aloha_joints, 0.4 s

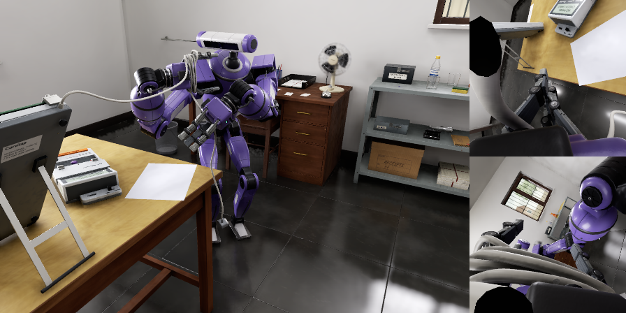R joints 82 55 16 82 138 -96 36, 581 -195 1160, -19 98 4, 22 8 -97, 103. L joints 114 6 -14 50 56 -70 -76, 770 -322 973, 24 -79 -56, -78 19 -60, 0. Torso joints 253. Camera 1815 -474 1376, -88 26 -40, 28 96 1
[1.997, 0.098, -0.242, 0.869, 0.971, -1.230, -1.334, 0.00, 1.435, 0.961, 0.281, 1.435, 2.416, -1.675, 0.632, 0.81, 0.253]

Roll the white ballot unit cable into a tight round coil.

[2.000, 0.098, -0.241, 0.864, 0.973, -1.233, -1.336, 0.00, 1.435, 0.963, 0.280, 1.438, 2.414, -1.674, 0.636, 0.81, 0.253]
